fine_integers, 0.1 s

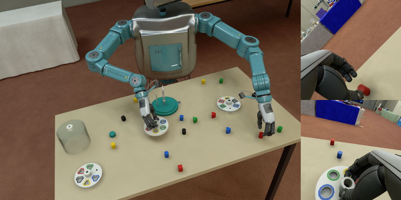R 631 -73 75, 8 40 -91, 98 -21 0, 22, tips 16 28 124, 24 65 125, 7 65 125. L 702 425 55, 0 0 -100, -97 -24 0, 30, tips 15 -24 125, 24 -69 125, 7 -69 125. Base. Camera 1497 9 941, -77 -8 -64, -2 99 -10
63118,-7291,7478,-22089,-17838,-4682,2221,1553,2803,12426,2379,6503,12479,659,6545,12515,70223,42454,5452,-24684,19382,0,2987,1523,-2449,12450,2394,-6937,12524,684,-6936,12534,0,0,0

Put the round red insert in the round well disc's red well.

62560,-7166,12591,-21299,-18633,-4512,725,1756,5321,11535,2260,5431,12123,596,5174,11945,70207,42465,5456,-24684,19379,-1,2996,1525,-2536,12402,2391,-6933,12510,689,-6951,12540,1,-4,0
